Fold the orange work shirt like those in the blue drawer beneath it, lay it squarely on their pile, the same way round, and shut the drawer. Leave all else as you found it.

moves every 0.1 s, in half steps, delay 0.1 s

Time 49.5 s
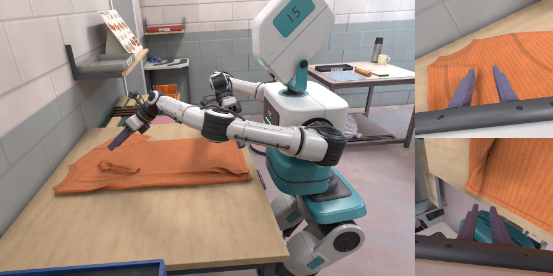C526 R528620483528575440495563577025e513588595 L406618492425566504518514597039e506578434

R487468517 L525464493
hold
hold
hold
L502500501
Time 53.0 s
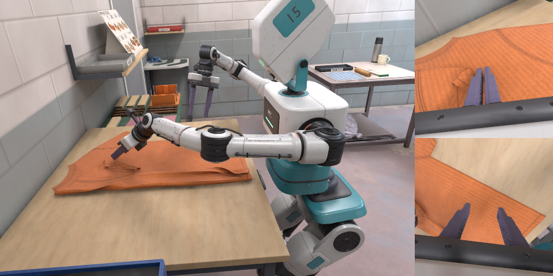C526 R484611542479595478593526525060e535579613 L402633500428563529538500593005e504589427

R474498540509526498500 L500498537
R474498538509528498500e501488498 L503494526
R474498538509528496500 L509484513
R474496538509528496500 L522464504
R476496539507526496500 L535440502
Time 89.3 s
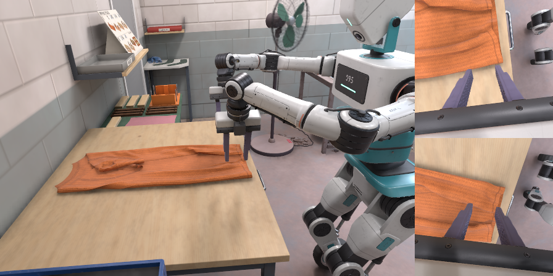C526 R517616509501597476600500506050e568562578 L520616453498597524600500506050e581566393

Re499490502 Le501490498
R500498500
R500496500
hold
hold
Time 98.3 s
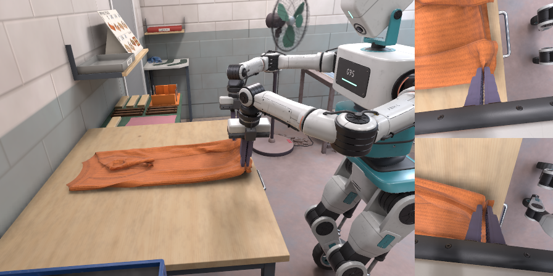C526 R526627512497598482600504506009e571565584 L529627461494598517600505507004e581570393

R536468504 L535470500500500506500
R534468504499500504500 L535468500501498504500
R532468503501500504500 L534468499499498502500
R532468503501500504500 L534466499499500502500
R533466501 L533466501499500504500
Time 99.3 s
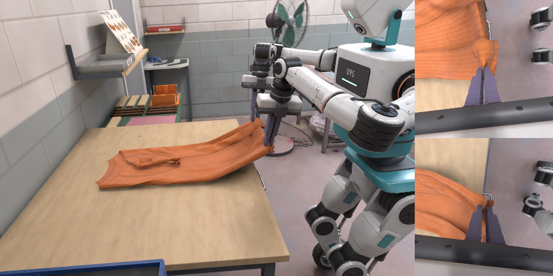C526 R545607513487598482599513504009e577555595 L549607462484597516599514509004e587560384

R531464501499500504500 L531464501501500504500
R530464503 L530464503
R530462503501500502500 L530462503499500502500
R529462502501500502500 L529462502499498502500
R529464500499500502500 L529462500499500502500
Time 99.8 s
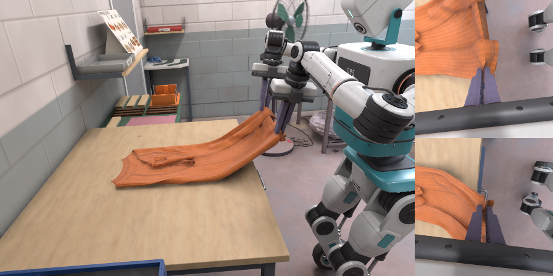C526 R554596514484597482599517504009e579550597 L558597462481597516598518510004e589555383

R529462502 L529462502499500502500
R529460502 L529462502
R529462502499502502500 L529462502499500502500
R527462501 L529462502
R526460503502500501500 L529460502
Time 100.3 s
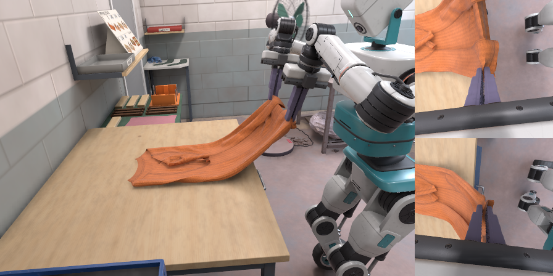C526 R561587514482597481598518502008e581545598 L565587463479597516598519509004e589550383

R527458501 L527460501499500502500
R527460501499500502500 L525460501e507466504
R525462501 L524462503e512458501
R518468501 L520468504e513464499
R512478501 L512478501e511474497
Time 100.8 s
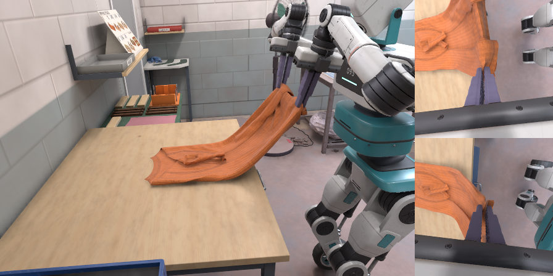C526 R569575515481596481598520503008e582538597 L572575463478596515597521509004e592539384

R506490500 L506490500
L502498499499500502500
hold
hold
hold
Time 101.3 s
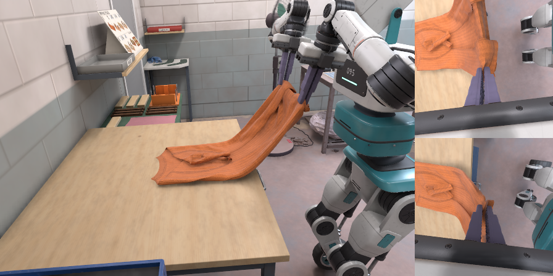C526 R569574515481597482598519503008e583537597 L573574463478596516597521509004e592538383

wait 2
R504494501 L504494501
R510488503 L510488503
R516484502 L513482504501500498500
R518480503 L516478502
R520480504501500498500 L518478503501500498500
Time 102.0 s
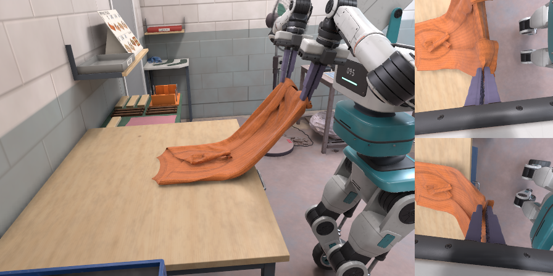C526 R572571515481596481598520503008e583536597 L575571464479596516597520510004e592536384

R520480502 L520478504501500496500
R520478502501500498500 L520478504e512474503
R518480501 L518478503499500498500e519466499
R514484502 L514482502e515474500
R510490501501500498500 L508488502
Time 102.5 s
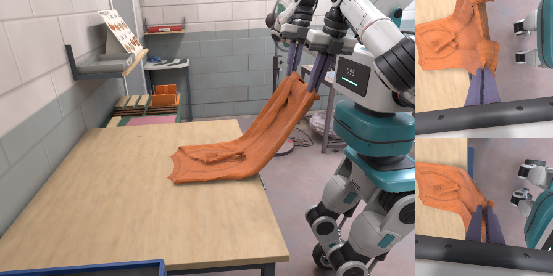C526 R577565516483597482598518503008e585532596 L581565465481597516598518509004e596529385

R506496502 L504496501
R502498501
hold
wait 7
R498500499 L498500499
R487500501 L490500499501500498500
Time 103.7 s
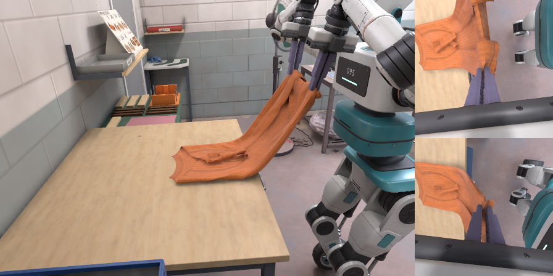C526 R578564516483597482598517503008e585532595 L581564465481597516598518509004e596529385

R477502502501498498500 L477502500
R464506502501498496500e496508499 L465506500501500496500
R458510502501500496500e496508499 L456508500
R456510500501500496500e498502499 L454510499499502498500
R456512500e501498502 L456512500499502496500
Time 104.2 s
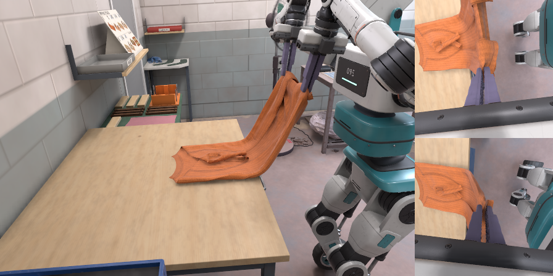C526 R570566516487598482599514503009e583533595 L573566465484597517599514509004e593532387

R456514500499498498500e498502499 L456516500
R456514500499498496500 L458516501501500498500
R458516501501500496500 L458516501501502496500
R459518499501500496500 L459518499501502496500
R461520499 L461520497501500496500
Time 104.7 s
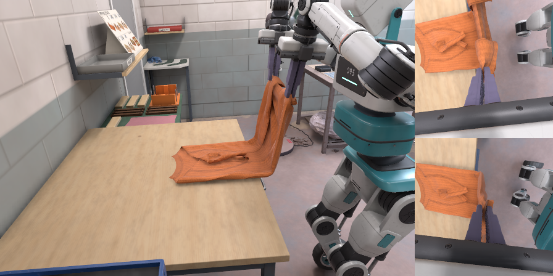C526 R558570516491598482599510505009e581536593 L561570465489598517599510508004e589536389

R463524500501500498500 L463524498501500498500
R463526498499500496500 L463528498499500496500
R464528496499498496500 L463528498499500496500
R463530498501498496500 L463528498
R463528498 L463528498501500498500
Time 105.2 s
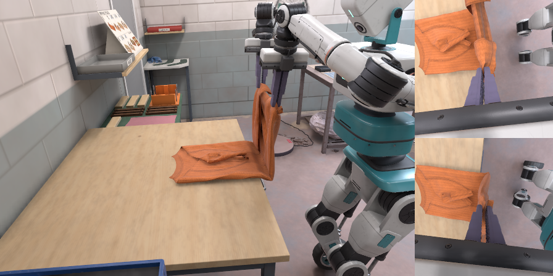C526 R548576515495598482600506505009e578539591 L551577464493598517600505508004e586540391

R464528496500500500500 L465528498
R463528498 L463528498
R465528498500500500500 L463530498
R463528498 L463530498
R463528498500500500500 L463528498500502500500
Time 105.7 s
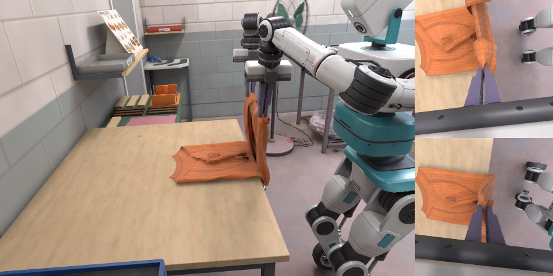C526 R537585515497598483600505506009e574544587 L540586464495598517600504507004e583545394

R465530498 L465528498
R465530498500500500500 L465530498500500500500
R463530498 L463530498
R463530498 L463530498
R465530498 L465530498
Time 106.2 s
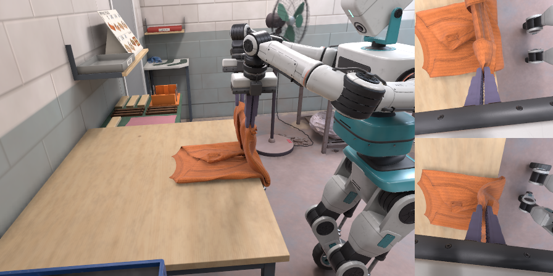C526 R527594514497598483600504506009e571548583 L530594463495598517600503507004e580549397

R465530498 L466530496
R466530496499500502500 L465530498499498502500
R465530498 L465532498
R465530498499500504500 L465532498499500504500
R465532498 L465532498
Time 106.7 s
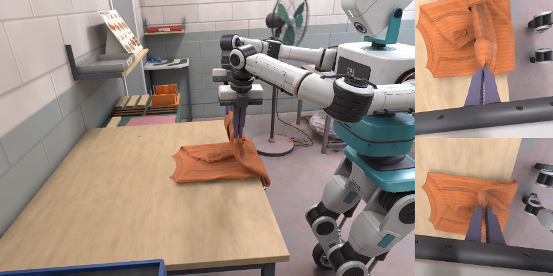C526 R517602514496598482600505506009e569552579 L520603462495598517600504507004e577553402

R465532498501502502500 L466532496501500502500
R465532498501502502500 L465532498501500502500
R464532496 L465530498
R465532498499500504500 L465530498499498504500
R465530498 L465532498
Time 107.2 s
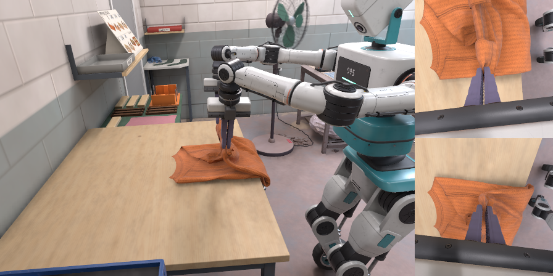C526 R507612513495598483600506505009e567556573 L510612462493598517600506507004e575557407

R465532498499500504500 L465532498501500504500
R465532498501500504500 L466534496499500504500
R466532496501502504500 L466532496499498504500
R465532498501502504500 L465530498500498506500
R463532498498500506500 L463532498500500506500
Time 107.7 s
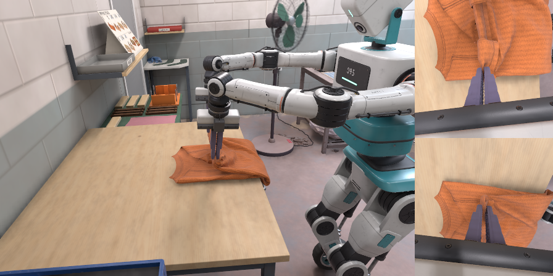C526 R497621512492598483599509504009e565560566 L501621461490598517599509508004e573561414

R463532498498500506500 L463534498499500504500
R465532498 L465532498499500504500
R468530497501500504500 L467530499
R474524497 L473524499499498504500
R482516499 L481516501
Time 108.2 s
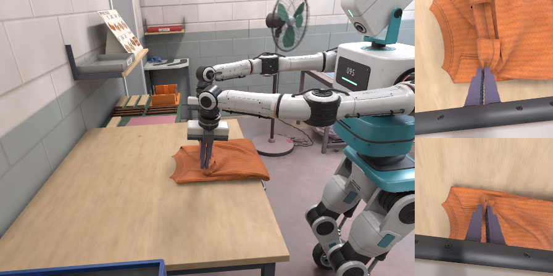C526 R489629512488598482599513504009e564564558 L492629461487598517599512508004e571564423

R490508499 L490508499499500504500
R496502499499502502500
R498500499 L499500498
R499500502501500502500
hold
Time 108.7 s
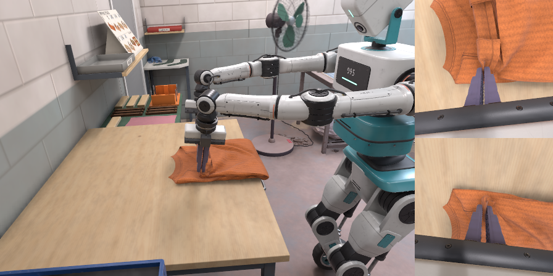C526 R486631511487598482599514504009e563565554 L490631460485598516599514509004e571565426

hold
hold
hold
R498500501
hold
R498500499
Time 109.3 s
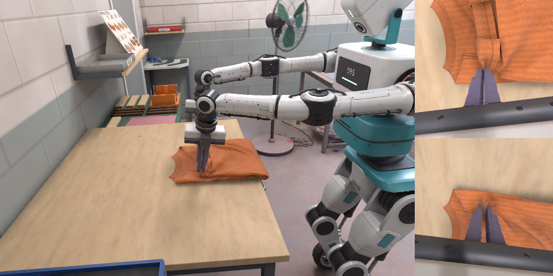C526 R486631512487598483599514504009e563565555 L490631461485598516599514508004e571565426

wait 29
R500500500500500500521 L500500500500500500526
R500498500 L500498500
R500494500498500499540 L498494499500500500540
R500490500500500500540 L498492499500500500540
R500490500500500500540 L499490502500500500540
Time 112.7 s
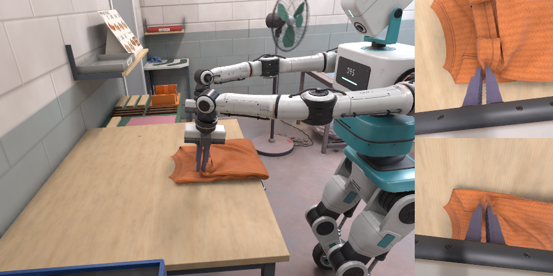C526 R486630512487597482599514504009e563564555 L490630460485598516599514509018e571565426

R503486497499500504537 L503484503501498504520
R509484496500502508500 L509482505500498508500
R515486498501502513500 L514484502498498514500
R518490497498502516500 L513490504499496516500
R517504499497504518500 L514504502501496519500
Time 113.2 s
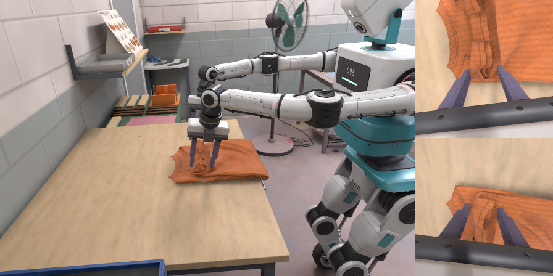C526 R488626511481597482598520503060e564563563 L491626461479596515597520510060e572563416

R513516499497504518500e514502554 L512516501499498518500
R501514498498502516500 L502514501499498516500
R488502497498502514500 L489504501501498513500
R474498497499502510500 L473498499499498510500
R463498498499500510500 L461496499499498510500
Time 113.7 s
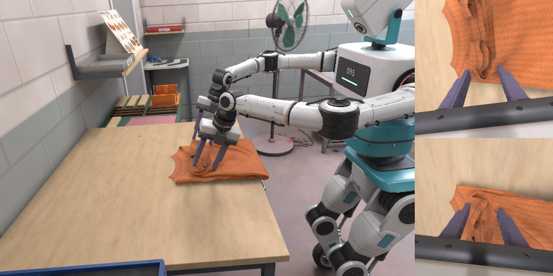C526 R488628511464591481593537499060e567563575 L492628461462591514592537513060e576565405

R457498496499500510500 L457498498499500510500
R455496497499502510500 L455498497499498510500
R455496496500502508500 L457496498500498508500
R455498497500502508500 L457498498500498508500
R455500497500502508500 L455500497500500508500
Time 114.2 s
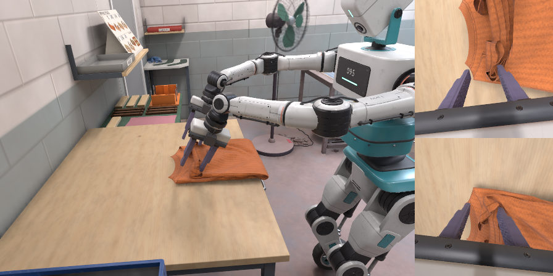C526 R476627510456588481590544498060e565565568 L479627461454588512588545514060e573566412

R457500498500502508500 L455498497500500508500
R461498497500502508500 L459498497500498508500
R468496497500500508500 L468496497500498508500
R480490498500500506500 L482490499500498506500
R494480500500502506500 L494480500498498506500
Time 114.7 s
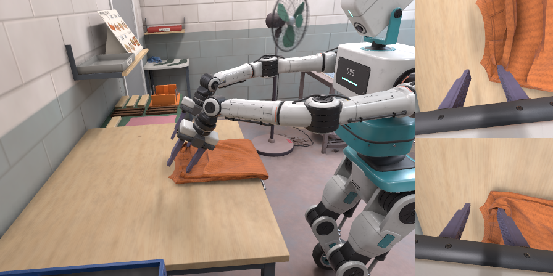C526 R466627509450584482586550497060e564566561 L469627460448584512585551515060e572567419

R506456502 L504456501498500506500
R515436504499500504500 L515436500
R527434506 L530436496
R540446512 L543446496
R558456523 L559454490500500500500
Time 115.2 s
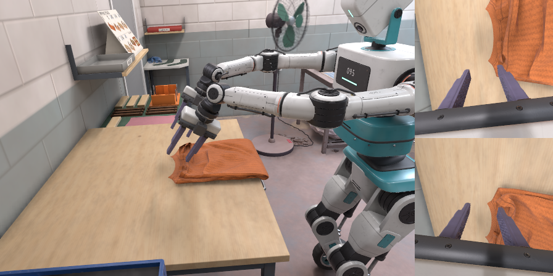C526 R469614510447582481584554496060e565560568 L472614460445583511583553515060e573561413

R570462531 L572460487e527470429
R565470529 L568472486e525474441
R548482520 L551482490
R524494511 L524494495
R507500504 L507500498
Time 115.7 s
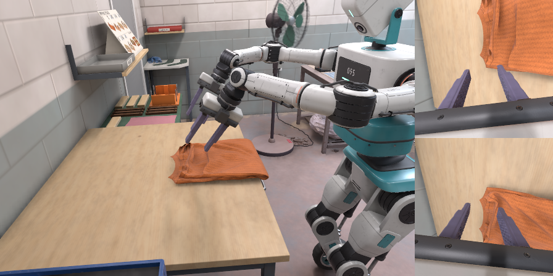C526 R485605516446582481584554496060e571555585 L489605457444582511583554515060e579554397

hold
hold
hold
B494500500
B483500500
